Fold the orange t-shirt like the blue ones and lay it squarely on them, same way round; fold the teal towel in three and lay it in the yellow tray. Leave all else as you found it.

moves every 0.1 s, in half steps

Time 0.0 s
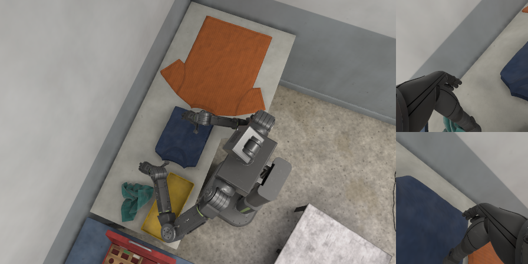C574 R474968397500600500415500553080t513490603i518589604m503590605r489590602l476588586e567945383 L420958324500600500585500447081t513510603i518411604m503410605r489410602l476412586e459913239

R503498500 L503498500
B499498500
B498494500
B495487500
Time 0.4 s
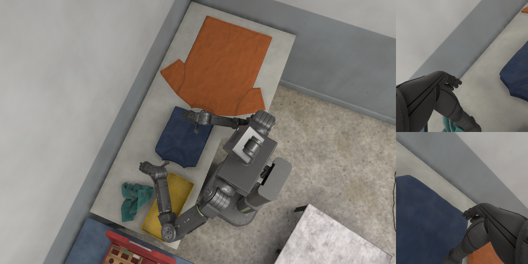C574 R475968398500600500415500553080t513490603i518589604m503590605r489590602l476588586e568945384 L420958325500600500585500447081t513510603i518411604m503410605r489410602l476412586e460913239

B492480500
B489473500
B487467500
R504500502 B485462500
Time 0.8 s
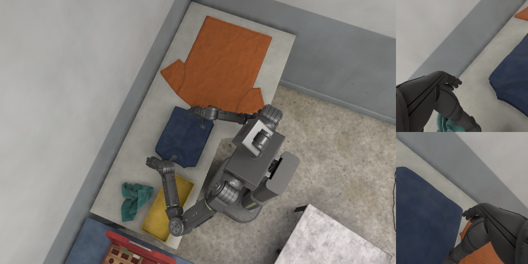C574 R486968406500600500415500553080t513490603i518589604m503590605r489590602l476588586e577945390 L431957333500600500585500447081t513510603i518411604m503410605r489410602l476412586e469913246

B483456500
B481451500
B479446500
B478442500
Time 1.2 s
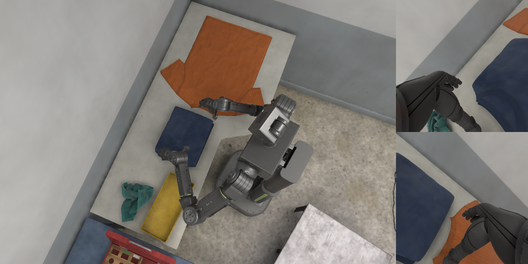C574 R503968419500600500415500553080t513490603i518589604m503590605r489590602l476588586e594945403 L449958346500600500585500447081t513510603i518411604m503410605r489410602l476412586e486913259

B476438500
B475436500
B474433500
B473431500
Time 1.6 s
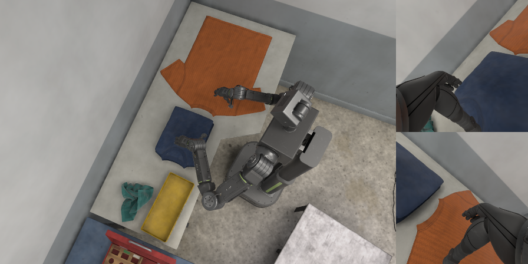C574 R527968437500600500415500553080t513490603i518589604m503590605r489590602l476588586e617945421 L472957364500600500585500447081t513510603i518411604m503410605r489410602l476412586e509913276

B472430499
B472430499
B472430500
B473430500
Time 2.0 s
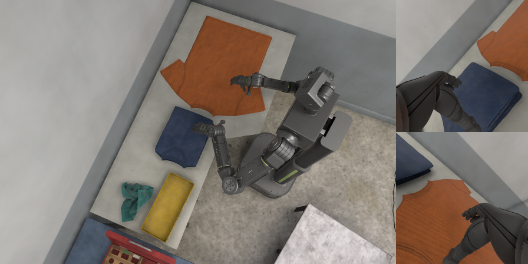C574 R553968456500600500415500553080t513490603i518589604m503590605r489590602l476588586e642945439 L498957383500600500585500447081t513510603i518411604m503410605r489410602l476412586e534913295

B474432500
B474434500
B475437500
B476440500
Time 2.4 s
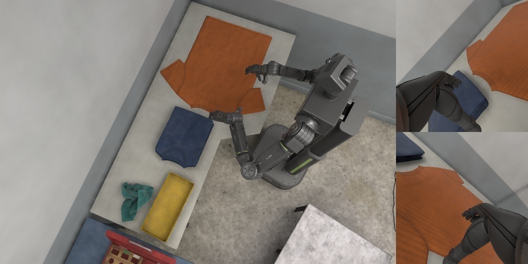C574 R576968474500600500415500553080t513490603i518589604m503590605r489590602l476588586e666945457 L521957401500600500585500447081t513510603i518411604m503410605r489410602l476412586e558913313

B478444500
B480448500
B482453500
B484458500
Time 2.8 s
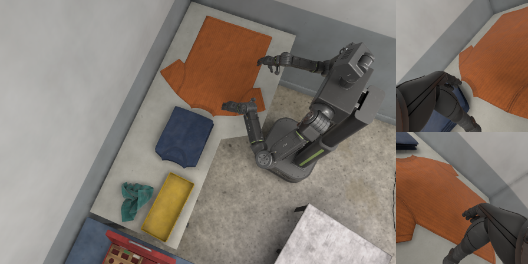C574 R593968486500600500415500553080t513490603i518589604m503590605r489590602l476588586e685945472 L538957413500600500585500447081t513510603i518411604m503410605r489410602l476412586e577913327

B486464500
B488470500
B491476500
B493483500
